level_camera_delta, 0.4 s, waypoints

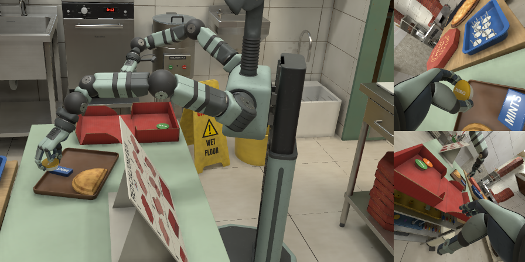R -263 717 1880, -7 98 -19, -28 -21 -94, 81, tips 12 -11 103, 18 89 104, 3 89 105, -11 90 102. L -415 729 1220, -1 100 1, 65 0 76, 40, tips 12 -14 104, 20 -67 105, 5 -68 105, -8 -35 48. Base. Camera 1674, 2 44 90, 100 -5 0

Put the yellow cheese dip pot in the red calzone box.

R500500500t500501500i500500500m500500500r500499500 L500480500500500500485t501488499i500506499m500506499r499499500 B500500500
